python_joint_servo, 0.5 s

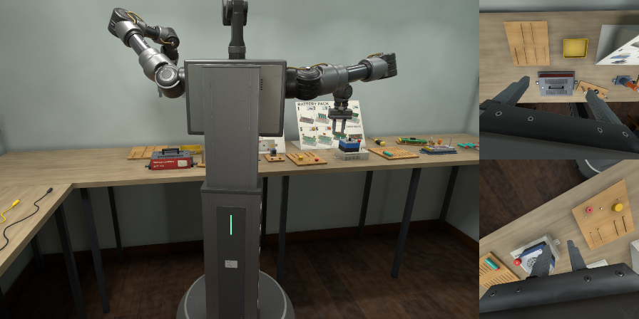R joints 113 65 -123 105 -77 6 127, 449 -492 962, 0 -1 -100, -2 100 -1, 32. L joints -35 136 41 114 -70 31 149, 456 378 1138, 0 0 -100, 0 -100 0, 110. Torso joints 758. Base. Camera -1122 -106 1356, 94 8 -34, 8 -100 0
right.servo_j([1.974, 1.142, -2.141, 1.840, -1.338, 0.097, 2.215])
right.gripper.move(0.032)
left.servo_j([-0.604, 2.368, 0.717, 1.996, -1.227, 0.542, 2.598])
left.gripper.move(0.110)
torso.move(0.758)
base.move(0.000, 0.000, 0.000)

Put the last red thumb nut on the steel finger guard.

right.servo_j([1.812, 1.043, -2.101, 2.104, -1.234, -0.054, 2.488])
left.servo_j([-0.605, 2.368, 0.717, 1.998, -1.226, 0.540, 2.600])
